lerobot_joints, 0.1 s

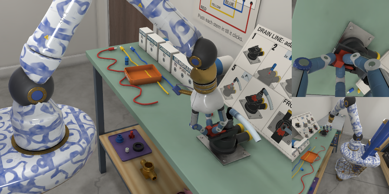R joints -3 27 -40 109 38 43 -59, 496 -209 95, 26 0 -97, 97 0 26, 14, tips 0 -18 147, 12 7 146, -12 7 147. Torso joints 463. Base. Camera -20 -788 674, 39 74 -54, 89 -45 3
{"j1.pos": -3.4, "j2.pos": 26.7, "j3.pos": -40.4, "j4.pos": 109.4, "j5.pos": 37.8, "j6.pos": 42.5, "j7.pos": -58.5, "grip.pos": 10, "thumb_x.pos": 0.0, "thumb_y.pos": -18.3, "thumb_z.pos": 146.5, "index_x.pos": 11.8, "index_y.pos": 6.7, "index_z.pos": 146.4, "middle_x.pos": -11.7, "middle_y.pos": 6.9, "middle_z.pos": 146.8, "t1.pos": 463.0, "forward.pos": 0.0, "left.pos": 0.0, "turn_left.pos": 0.0}

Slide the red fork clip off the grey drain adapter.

{"j1.pos": -3.4, "j2.pos": 26.7, "j3.pos": -40.4, "j4.pos": 109.4, "j5.pos": 37.9, "j6.pos": 42.5, "j7.pos": -58.6, "grip.pos": 11, "thumb_x.pos": 0.0, "thumb_y.pos": -19.2, "thumb_z.pos": 146.5, "index_x.pos": 12.8, "index_y.pos": 7.7, "index_z.pos": 146.5, "middle_x.pos": -12.7, "middle_y.pos": 7.4, "middle_z.pos": 146.8, "t1.pos": 463.0, "forward.pos": 0.1, "left.pos": 0.2, "turn_left.pos": 0.0}
